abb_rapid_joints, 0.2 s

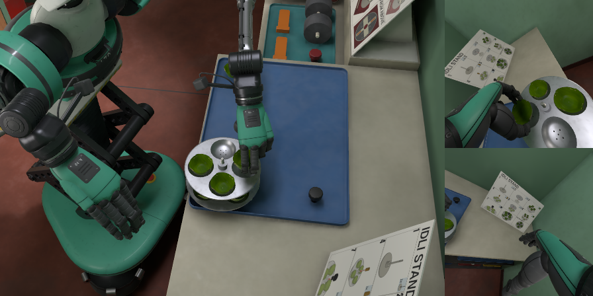R joints 30 98 16 113 93 -87 30, 447 -394 319, 0 0 -100, 99 -10 0, 96, tips 15 -12 123, 21 106 124, 4 106 125, -13 107 122, -28 104 102. L joints 108 24 -94 90 88 -53 15, 556 -67 126, -1 0 -100, -59 81 0, 51, tips 15 -13 125, 23 -79 126, 6 -79 126, -10 -40 64, -21 -39 58. Torso joints 183. Base. Camera 827 -714 1073, -28 54 -79, 90 44 -1
T_ROB_R: MoveAbsJ [30.0,97.6,16.4,112.8,92.7,-86.7,29.7], vmax, fine, tool0;
T_ROB_R: g_MoveTo 96.0;
T_ROB_R: Set_thumb [15.0,-12.0,123.1];
T_ROB_R: Set_index [21.1,105.7,124.2];
T_ROB_R: Set_middle [4.0,106.3,125.3];
T_ROB_R: Set_ring [-12.5,106.7,121.6];
T_ROB_R: Set_little [-28.1,104.4,102.2];
T_ROB_L: MoveAbsJ [108.1,23.9,-93.9,89.5,87.8,-52.8,14.8], vmax, fine, tool0;
T_ROB_L: g_MoveTo 50.7;
T_ROB_L: Set_thumb [14.7,-13.2,124.8];
T_ROB_L: Set_index [23.5,-78.9,125.8];
T_ROB_L: Set_middle [6.4,-78.8,125.5];
T_ROB_L: Set_ring [-9.6,-39.8,64.4];
T_ROB_L: Set_little [-20.8,-38.9,58.2];
Set_torso [183.2];
Set_base [0.0,0.0,0.0];

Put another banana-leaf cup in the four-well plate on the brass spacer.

T_ROB_R: MoveAbsJ [29.9,97.7,16.4,112.7,92.8,-86.7,29.7], vmax, fine, tool0;
T_ROB_L: MoveAbsJ [107.5,24.0,-94.1,89.6,87.1,-52.1,14.8], vmax, fine, tool0;
T_ROB_L: g_MoveTo 48.5;
T_ROB_L: Set_thumb [14.7,-15.0,124.7];
T_ROB_L: Set_index [23.1,-79.0,125.7];
T_ROB_L: Set_middle [6.4,-77.5,125.4];
T_ROB_L: Set_ring [-9.6,-39.9,64.1];
T_ROB_L: Set_little [-21.2,-38.9,59.0];
